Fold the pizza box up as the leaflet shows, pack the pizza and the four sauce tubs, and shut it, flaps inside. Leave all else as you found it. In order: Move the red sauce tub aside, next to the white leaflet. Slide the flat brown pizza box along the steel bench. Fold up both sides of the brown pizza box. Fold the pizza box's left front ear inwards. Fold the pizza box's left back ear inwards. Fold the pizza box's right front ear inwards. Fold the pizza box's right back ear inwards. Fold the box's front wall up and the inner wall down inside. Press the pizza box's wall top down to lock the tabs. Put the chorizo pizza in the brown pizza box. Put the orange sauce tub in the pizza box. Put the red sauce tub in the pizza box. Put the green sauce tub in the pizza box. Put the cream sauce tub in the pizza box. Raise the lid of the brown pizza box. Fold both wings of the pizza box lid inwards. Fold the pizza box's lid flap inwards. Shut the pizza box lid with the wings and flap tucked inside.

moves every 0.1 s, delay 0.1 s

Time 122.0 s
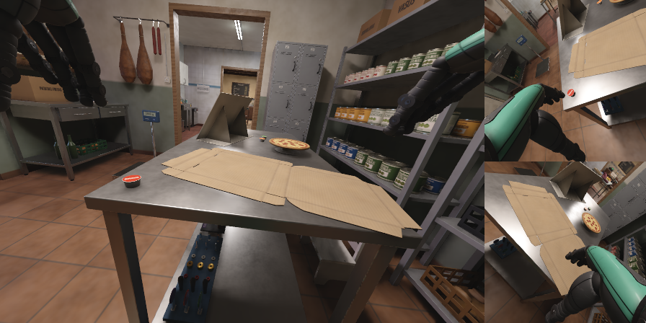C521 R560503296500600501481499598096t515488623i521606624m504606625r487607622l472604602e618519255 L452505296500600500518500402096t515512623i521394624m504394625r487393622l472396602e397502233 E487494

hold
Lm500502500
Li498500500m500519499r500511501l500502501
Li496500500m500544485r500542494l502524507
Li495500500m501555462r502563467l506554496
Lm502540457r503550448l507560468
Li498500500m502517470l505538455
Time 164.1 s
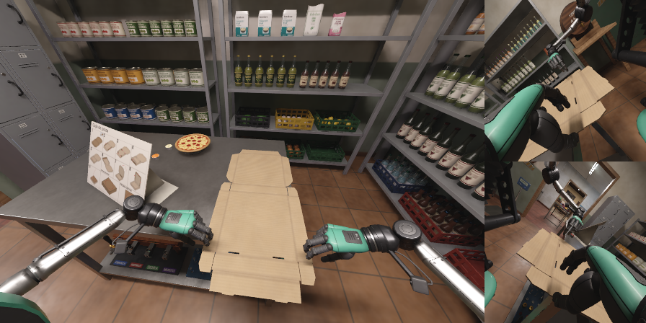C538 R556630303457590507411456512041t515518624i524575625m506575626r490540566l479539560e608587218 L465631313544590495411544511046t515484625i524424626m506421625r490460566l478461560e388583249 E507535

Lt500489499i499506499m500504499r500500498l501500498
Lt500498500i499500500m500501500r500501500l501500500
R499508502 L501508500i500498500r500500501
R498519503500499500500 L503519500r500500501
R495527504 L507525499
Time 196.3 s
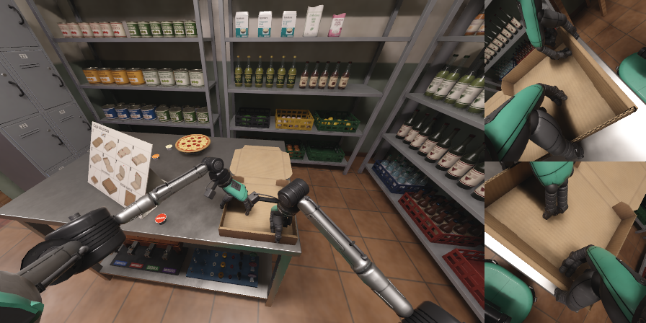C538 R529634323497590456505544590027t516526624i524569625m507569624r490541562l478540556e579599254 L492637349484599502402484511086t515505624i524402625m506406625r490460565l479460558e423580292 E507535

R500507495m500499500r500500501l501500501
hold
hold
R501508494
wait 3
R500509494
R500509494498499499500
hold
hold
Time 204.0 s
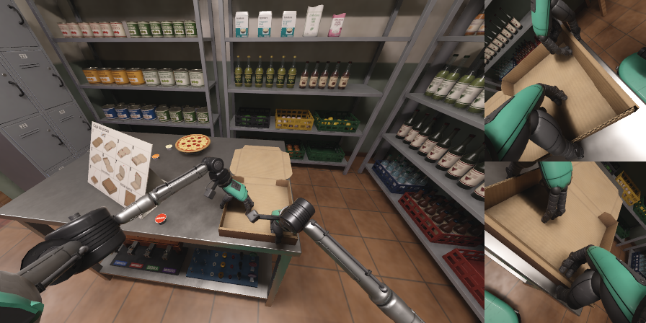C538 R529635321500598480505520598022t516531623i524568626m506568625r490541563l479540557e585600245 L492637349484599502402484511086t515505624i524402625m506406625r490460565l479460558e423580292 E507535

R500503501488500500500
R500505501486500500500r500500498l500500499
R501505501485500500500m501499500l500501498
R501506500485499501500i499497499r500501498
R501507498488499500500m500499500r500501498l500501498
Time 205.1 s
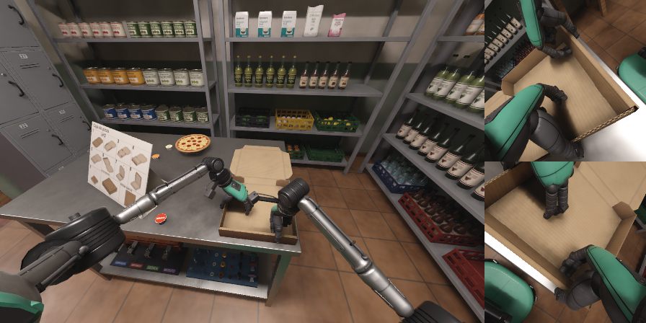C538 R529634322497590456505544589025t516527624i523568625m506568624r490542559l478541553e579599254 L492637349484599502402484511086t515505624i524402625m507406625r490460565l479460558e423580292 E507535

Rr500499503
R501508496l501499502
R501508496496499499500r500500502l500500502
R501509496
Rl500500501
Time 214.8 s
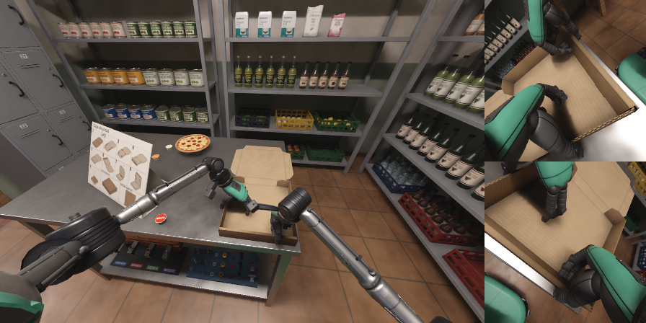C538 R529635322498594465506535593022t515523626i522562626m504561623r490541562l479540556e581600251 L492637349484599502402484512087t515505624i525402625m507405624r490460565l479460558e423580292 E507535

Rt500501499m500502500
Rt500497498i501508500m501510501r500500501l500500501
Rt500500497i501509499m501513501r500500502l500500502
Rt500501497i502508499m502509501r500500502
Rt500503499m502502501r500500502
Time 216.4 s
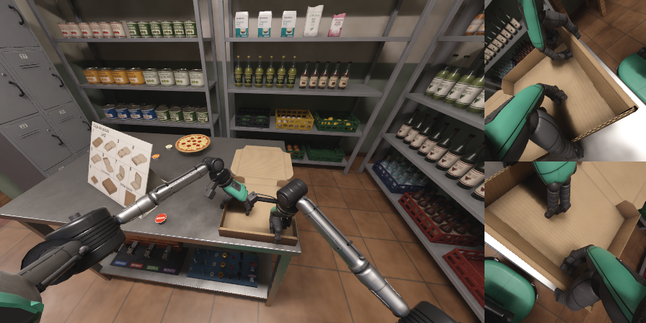C538 R529635321497589454506546588032t515526624i524574625m506574625r490541564l479539558e578599254 L492637349484599502402484512087t515505624i525402625m507405624r490460565l479460558e423580292 E507535

Rt500509499i499495500m500492498
hold
Rt500510498i499494499m500490497r500501499l500500499
Rt501511497i500493499
Rt501512497m500489497r500500498
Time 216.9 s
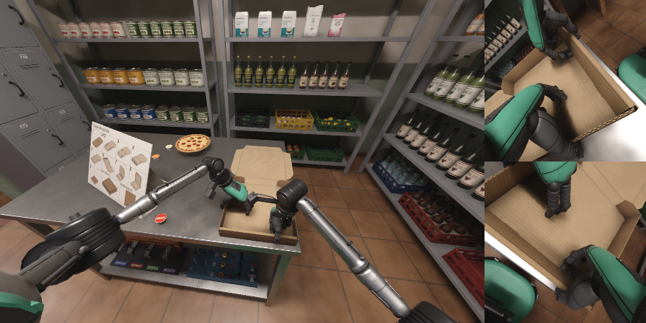C538 R529635321497589454506547588030t515528624i523573625m506573626r490541562l479540556e578599254 L492637349484599502402484512087t515505624i525402625m507405624r490460565l479460558e423580292 E507535

Rt501513496i499492498m500489496
R500499501
Rt501515496m499488495l500500499
hold
Rt501516496i499491499m499486495r500501499
hold
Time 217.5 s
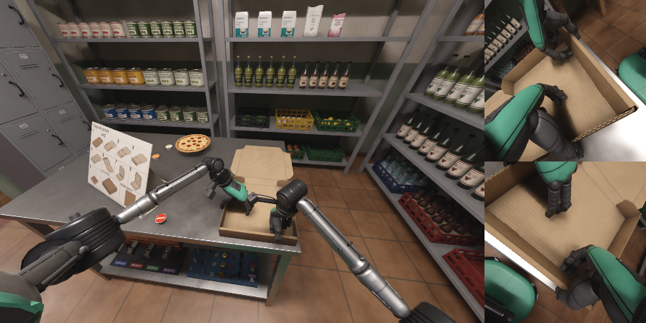C538 R528635321497589454506547588028t515529623i523572625m506573626r490541560l478540555e578600254 L492637349484599502402484512087t515505624i525402625m507405624r490460565l479460558e423580292 E507535

Rt501518494i500490498m500485494
hold
Rt502519493i499489497m500484493r500500499l501501499 Lm500499501
hold
Rt502520493i499488497m499483492
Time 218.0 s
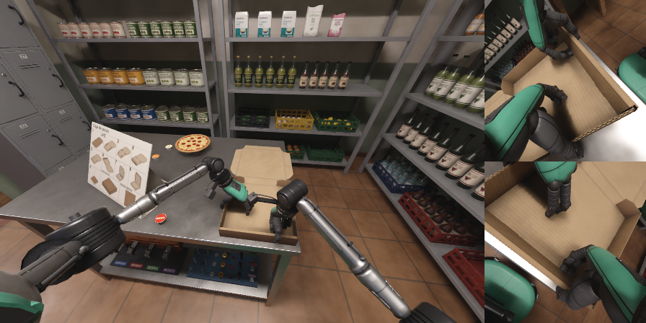C538 R529635321497589454506546588026t515531623i524572625m506573626r490542560l478540554e578600254 L492637349484599502402484511087t515505624i525401625m507405624r490460565l479460558e423580292 E507535

hold
Rt502521493i499487497m500482492r499501499l500500499
Rt503522492m500481492
hold
R499498502t503523491i499486496m499481491r500500499
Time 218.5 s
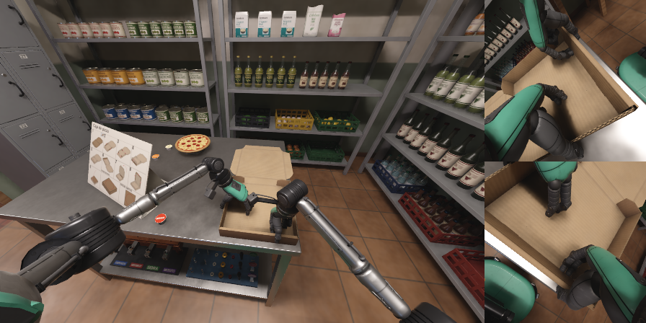C538 R529635321497588453506547588024t515532622i524571625m506572626r490542558l479541553e578600254 L492637349484599502402484511087t515505624i524401625m506404624r490460565l479460558e423580292 E507535

hold
Rt503524491m499480491l500500499
Rt504525490i498486496m500480490
hold
Rt504525489i498485496m500479489r500501499l500501499
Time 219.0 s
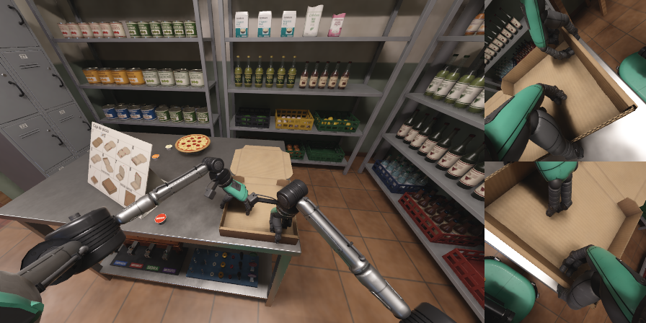C538 R529635321497588453506547588020t514534622i524569624m506570626r490542557l478541552e578600254 L492637349484599502402484511087t515505624i524401625m506404624r490460565l479460558e423580292 E507535

hold
Rt504525489i498484495m499478488
hold
hold
hold
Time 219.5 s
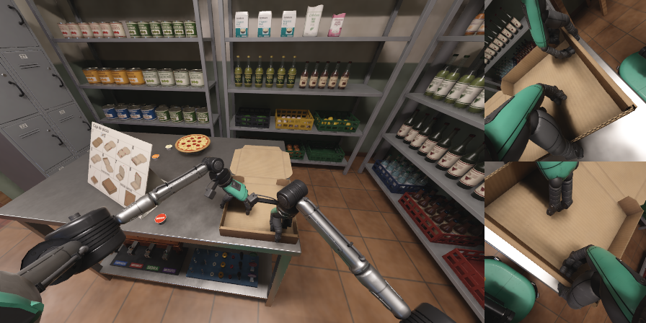C538 R529636321497588453506547588015t514537621i523567624m505568625r490543557l478542551e578600254 L492637349484599502402484511087t514505624i524401625m506404624r490460565l479460558e423580292 E507535

hold
Rt504522490i499486496m500481489r500500499
hold
Rt504521491m500483490
Rm500482489
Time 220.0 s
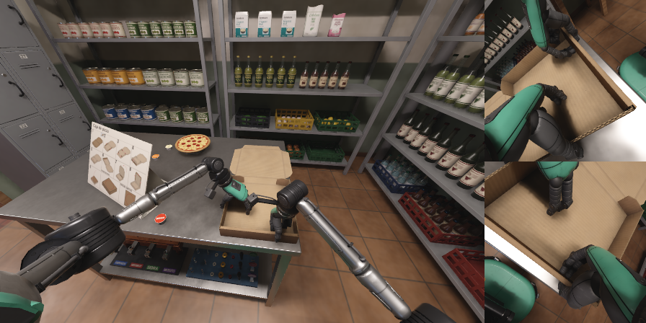C538 R529636321497588453506547588013t514538621i523566623m505567625r490543556l478542551e578600254 L492637349484599502402484511087t514505624i524401625m506404624r490460565l479460558e423580292 E507535

hold
R499496502503500500500
R499496502506500500500e507499497
R499495501508500499500m500481488
R499495501508500499500
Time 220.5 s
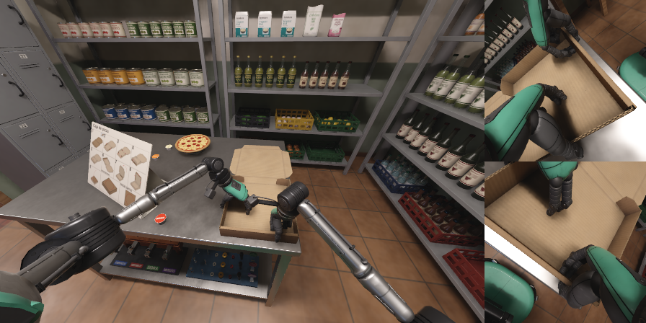C538 R529636321497590457506543590011t515539621i523566623m505566625r490543556l478542551e579600252 L492637349484599502402484511087t514505624i524401625m506404624r490460565l479460558e423580292 E507535

R499495502506499500500t503523490i499483495m500477487
hold
R499495503502500500500i498484495m500479488
Rt503527488m500482491
R499497501t503529486
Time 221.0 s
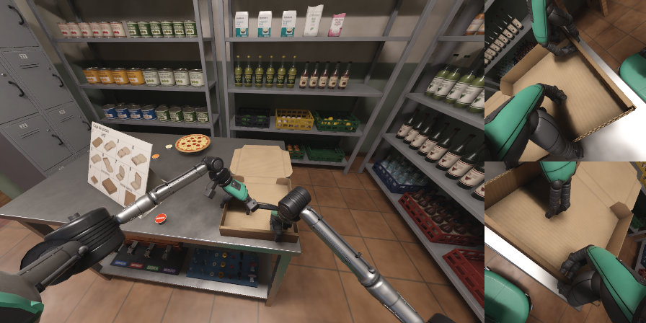C538 R529635321498593464506536593006t516539622i523560623m506560622r490543556l478542551e581600250 L492637349485599502402484511087t515505624i524401625m506405625r490460565l479460558e423580292 E507535

Rt503530485i499488496m498483492
hold
R500498501t503526488i499489497m501485494 L497501497
R500500501500500500500t502521491i499492498m505488495 L497481496
R500502501501499500500t500518493i500495498m504491496 L496465490500500502500
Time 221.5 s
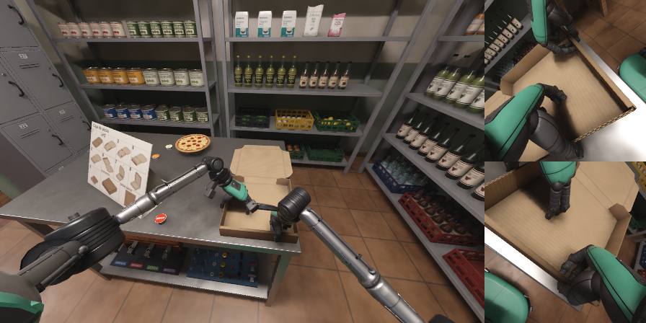C538 R528635321498594466506534594005t516538623i523559623m501558622r490543556l478542551e582600250 L492636349484599502402484511087t514505624i523401625m506404625r490460565l479460558e423580292 E507535

R500506499501499500500t498515494i500496498m502492496 L493460476500500498500m500498500r500500502l500501501
R500506498501499500500t498514495m501493497 L489471459499501494500t501501500
R500505498501500500500t497513495i499497499 L488484455499502493500
Rt497513496m500494498 L492494471
R500503499500500500500t497512496i499498500
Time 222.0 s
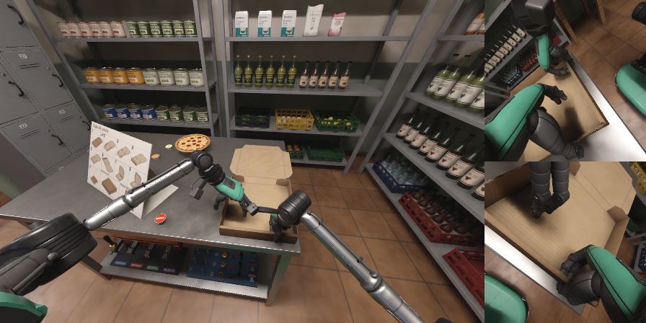C538 R529636321499595469505531595006t516537623i523559623m506558622r490543556l478542551e582600248 L489622335489599502401489512088t515505624i524402625m506402625r491460566l479461559e410579286 E507535

hold
Ri500496499
R500500500500500500500t498513496i500497499 L500500500500500500500
hold
hold
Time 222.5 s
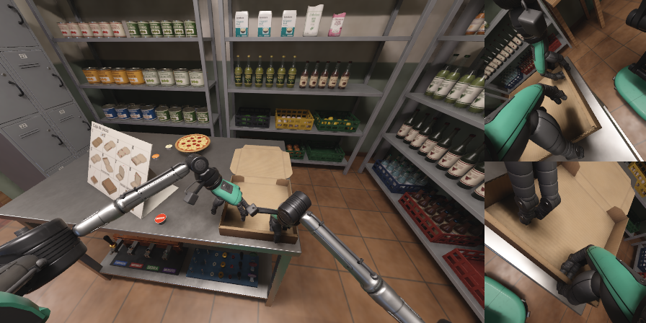C538 R528636321499595469505531595006t515537624i523559624m506558623r490543556l478542551e582600248 L488622333490599502401490513088t515505624i524402625m506402625r491460566l479461559e408579284 E507535

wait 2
R500503500 L498499491499500499500
R500505499499499500500 L496498483499500497500
R500506499 L496498485
Rt498513495m500495499
L501500500499500500500
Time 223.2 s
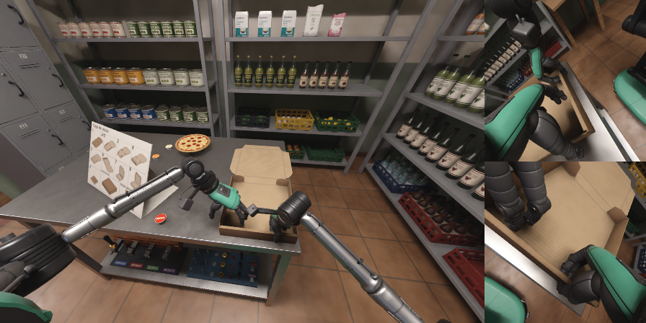C538 R528636321499595470504530595006t515537624i523559624m506557622r490543556l478542551e583600248 L487622328492600501401492513088t515505624i524402625m506402625r491460566l479461559e404579281 E507535

hold
hold
L498505500
L496511501
L496515501
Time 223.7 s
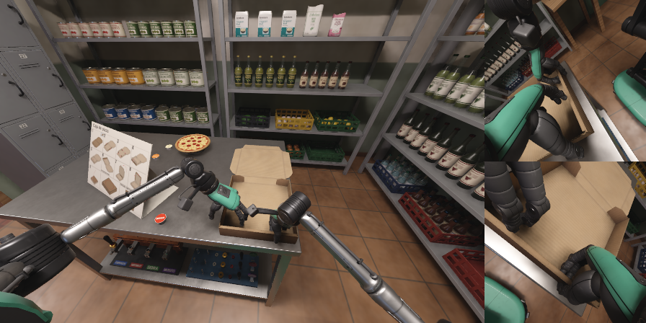C538 R528637321499595470504530595006t514537624i523559623m506557623r490543556l478542551e582600248 L487622328493600501401493513088t515505624i524402625m506402625r491460566l479461559e404579281 E507535

L498514501
L499511501
L499511500
L499511500i499499500
hold
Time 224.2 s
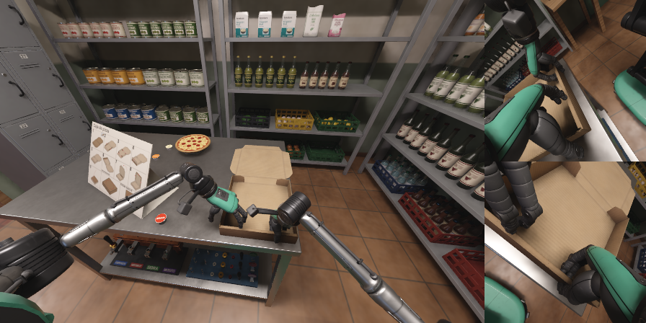C538 R529637322499595470504530595006t514537624i523559624m506558623r490543556l478542551e583600249 L486626329495600501401495513088t515505624i524402625m506402625r491460566l479461559e404580280 E507535

Rt499513495m500495498
hold
hold
R501500501500500500500
hold
hold
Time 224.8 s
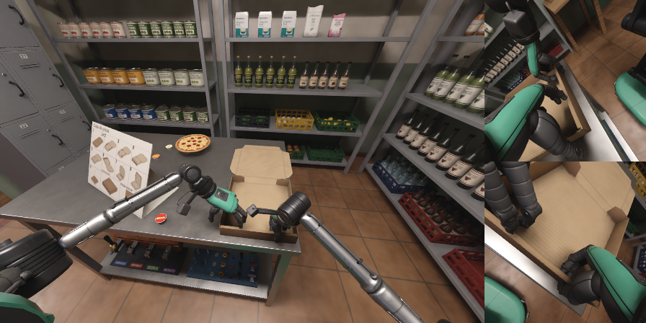C538 R529637322499595470504530595006t514538623i523559624m506558624r490543556l478542551e583600248 L486626329496600500401496513088t515505624i524402625m506402625r491460566l479461559e404581280 E507535

Li499498500
Rt500508498i500498500m500497499
Rt500501500i500499500m500499500
Rt500499500i500501500m500501500 Li499498500
Rt500499500i500502500m500502500
R500501501t499498500i500502500m500503500
Rt500498500i500503500m500503500
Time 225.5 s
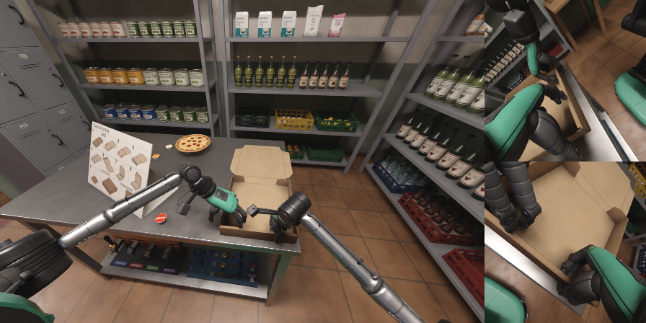C538 R529637322499595470504530595009t515536624i523561624m506559624r490543556l478542551e583600248 L486626329496600500401496513088t515505624i524402626m506402625r491460566l479461559e404581279 E507535

Rt500490500i500509501m500508501r500499502l500499502
Rt500485500i500516501m500513501r500499504l501498503
Rt500481500i500519501m500516501r500497505l501498506
Ri501521500r500499506l501499503
Ri501520500m500509500
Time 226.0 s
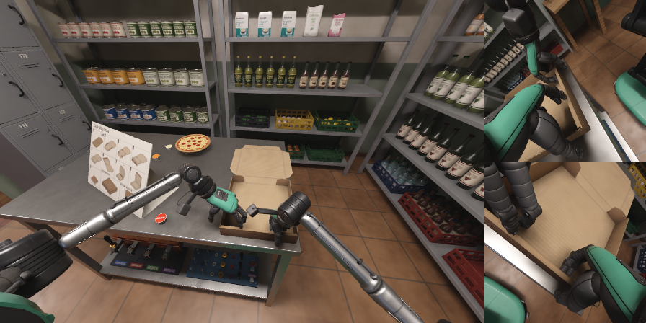C538 R528636322499595470504530595036t514521624i523571624m506573625r490541560l478540554e583600249 L486626329496600500401496513089t515505624i524401626m506402625r491460566l479461559e404581280 E507535

Ri501519500m500507501r500501503l500500502 Li499500500
Rt501499500i501518500r500500502
Ri501517500m500504501r500500502
Ri501517500l500500502
Ri502517500
R502506502r500499501l501500501 Li500501500
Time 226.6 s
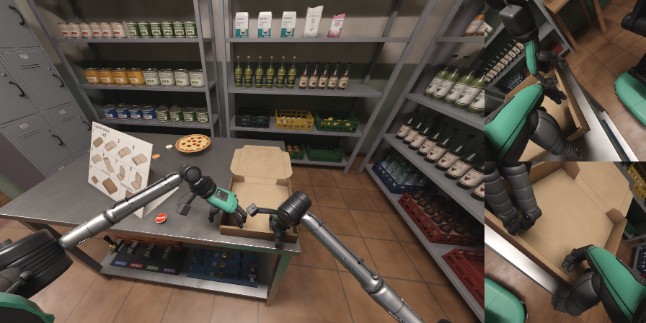C538 R528635322499596471504529596053t515513624i523582625m506582625r490541566l478539559e583600249 L486626329496600500401496513089t515505624i523401626m506402625r491460566l479461559e404581280 E507535

Ri502517499
R501506501 L500506501i501501500
R501503500497500500500m500499500 L500498501
R501500500 L500486501i501501500
R501496500m500498500 L500471501
R501492500m500498500 L500460501
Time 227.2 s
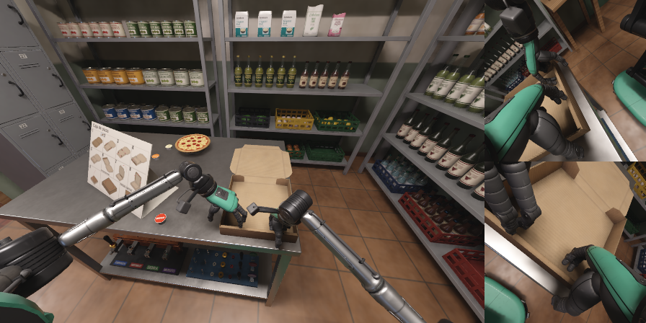C538 R528634321498595470504530595058t515513624i524591625m506582625r490540567l479539559e583600248 L486623328493600500401493513088t515505624i524402625m506402625r491460566l479461559e403580280 E507535

R500486500i500504500 L500455500
R500479500i499489501 L500453500
R500473500i499484501 L500451500
R500470500i499485501 L500448500
R500469500 L500443500
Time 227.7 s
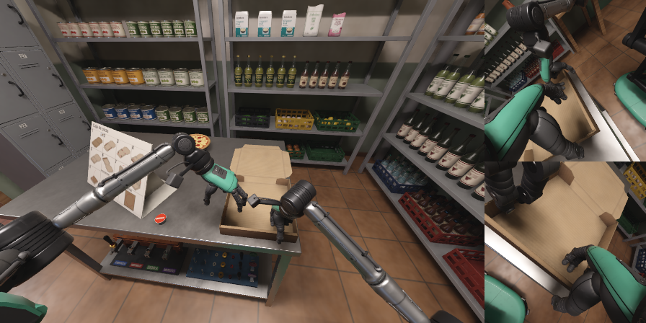C538 R528625321498595469504531595055t515513624i524586625m506581626r490540567l479539559e582599251 L486600328493600501401493513088t515505624i524402625m506402625r491460566l479461559e403574284 E507535

R500468501 L500438500
R500465501 L501436499
R500468500 L501446499
R500481500 L500469500
R500494500 L500490500
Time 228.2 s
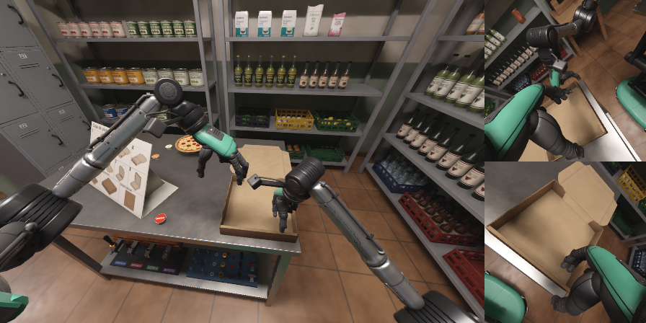C538 R528609321498595469504531595052t515513624i524581626m506581626r490540567l479539559e581596257 L486572328493600501401493513088t515505624i524402625m506402625r491460566l479461559e407564293 E507535

hold
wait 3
R500499499 L500500499
R500499498 L499499498
hold
hold
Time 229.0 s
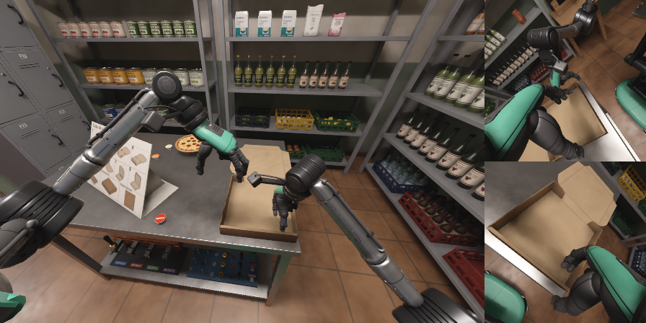C538 R528609321498595469504531595052t515513624i524581626m506581626r490540567l479539559e580596258 L486571328492600500401492513088t515505624i524402625m506402625r491460566l479461559e407563294 E507535

hold
hold
B500500495
B498500483
B497499467
L501500500 B496499452
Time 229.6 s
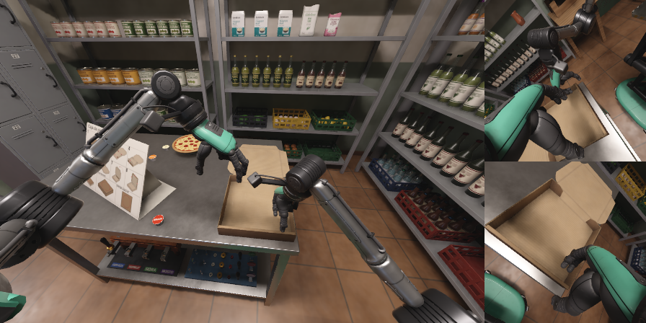C538 R528609320499595469504531595052t515513624i524581626m506581626r490540567l479539559e580596259 L486571327493600500401493513088t515505624i524402625m506402625r491460566l479461559e407563293 E507535

B495499440
B493499430
B493498423
B493498420
B493499420
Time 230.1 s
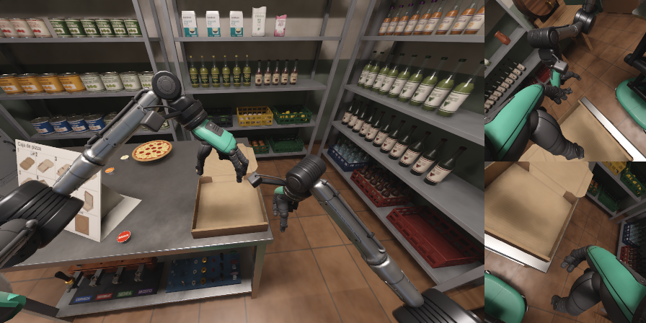C538 R528609320498595469504531595052t515513624i524581626m506581626r490540567l479539559e580596261 L486571328493600500401493513088t515505624i524402625m506402625r491460566l479461559e406563291 E507535

B493499424
B494499431
B495499441
B496499453
B497499467
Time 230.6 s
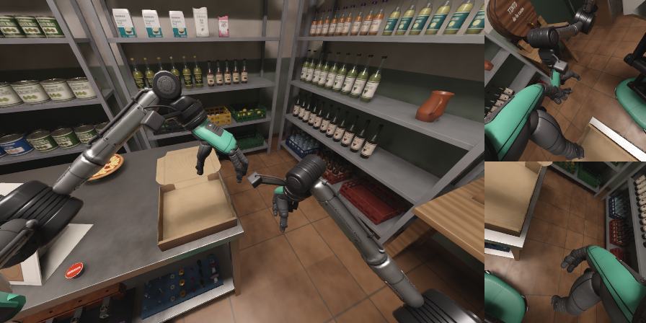C538 R528609320498595469504531595052t515513624i524581626m506581626r490540567l479539559e580596260 L486571328492600500401492513088t515505624i524402625m506402625r491460566l479461559e406563293 E507535

B499499483
hold
hold
hold
hold
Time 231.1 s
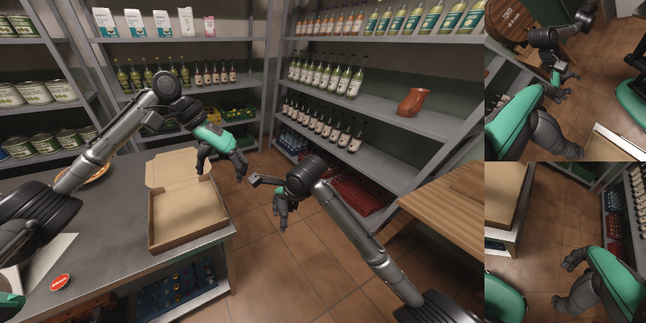C538 R528609320498595469504531595052t515513624i524581626m506581626r490540567l479539559e581596258 L486571328492600500401492513088t515505624i524402625m506402625r491460566l479461559e408563294 E507535

hold
hold
R500502500 L500502500
R500508500e498510500 L500508500e502510501
R500515500e496519500 L500515500e503520502
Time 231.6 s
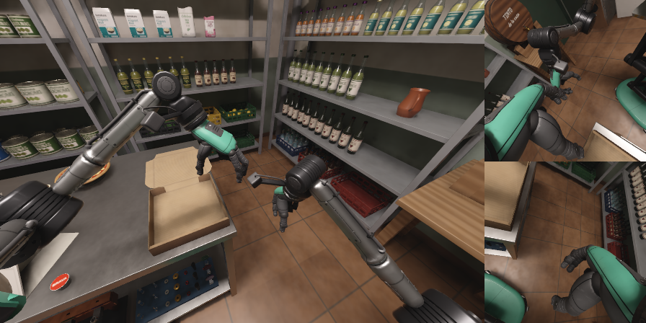C538 R528609320498595469504531595052t515513624i524581626m506581626r490540567l479539559e580596258 L485571328492600500401492513088t515505624i524402625m506402625r491460566l479461559e407563294 E507535

R500523500e496527500 L500523500e503528503
R500526500e497528499 L500526501e501529502
R500528500e498529499 L500529501499500500500e501530502
R500525500500500500500e498528501 L500525500e501528504
R500522500e498527503 L500522500e501526505
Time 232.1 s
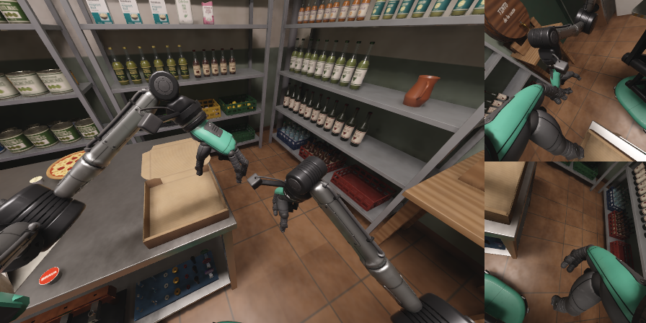C540 R528610317498595469504531595052t515513624i524581626m506581626r490540567l479539559e579596254 L485573325492600500401493513088t515505624i524402625m506402625r491460566l479461559e408564291 E507535

R500523500e498527503 L500522500e500526504
R500523500e498527502 L500523500e500527504
R500523500499500500500e498527502 L500523500e500527504
R500520500e498526504 L500520500e501525505
R500521500e501525504 L500521500e500525505
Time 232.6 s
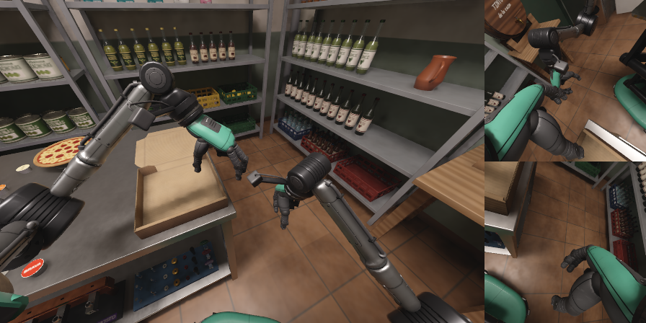C542 R527609313498595468504532595052t515513624i524581626m506581626r490540567l479539559e577597250 L485571320493600499401493513088t515505624i524402625m506402625r491460566l479461559e407565289 E507535

R500520500e504523506 L500520500e500525506
R500521499e509521507 L500522500e500526506
R500520500e511520509 L500520500e500526506
R500519500e512519510 L500519499e500525507
R500515500501500500500e510519512 L500515499e500523508
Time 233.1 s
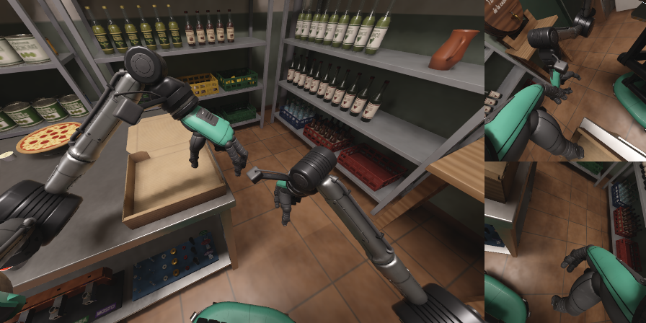C545 R527606307498595468504532595052t515513624i524581626m506581626r490540567l479539559e579595248 L484568315492600500401493513088t515505624i524402625m506402625r491460566l479461559e406565286 E507535

R500509499e507514511 L500509499501500500500e501517508
Re504507507
R500499500 L500498499
hold
hold
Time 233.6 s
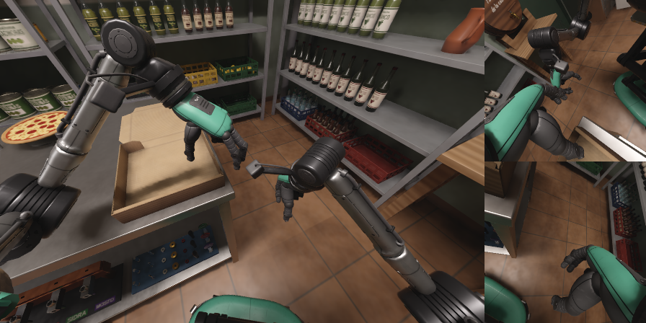C547 R526602304498595469504531595052t515513624i524581626m506581626r490540567l479539559e582593249 L483564311493600501401493513088t515505624i524402625m506402625r491460566l479461559e406564286 E507535

hold
L479503514506487497500t500498500i500502500m500501500
L459504527513473495500t500492500i500507500m500507500
L445503534518465493500t500487500i500512500m500512500
L445503533518465493500t500488500i500512500m500512500
